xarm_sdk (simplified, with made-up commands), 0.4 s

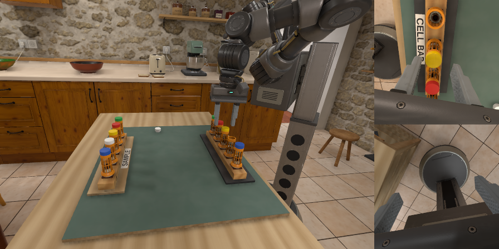R 316 14 1144, 0 0 -100, 0 -100 0, 110. L 88 582 986, 0 0 -100, 82 57 1, 45. Base. Camera -152 1160 1222, 52 -76 -38, -82 -58 5
right.set_servo_cartesian([316.1, 14.3, 1144.0, 180.0, 0.0, -0.1])
right.set_gripper_position(850)
left.set_servo_cartesian([87.7, 582.3, 985.7, 179.6, -0.1, 125.0])
left.set_gripper_position(348)
base.move(0.0, 0.0, 0.0)

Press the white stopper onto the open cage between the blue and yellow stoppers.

right.set_servo_cartesian([316.8, 14.2, 1143.8, 180.0, 0.0, -0.1])
left.set_servo_cartesian([167.1, 584.0, 985.7, 179.7, 0.0, 125.0])
left.set_gripper_position(351)
base.move(-0.1, -0.1, 0.0)
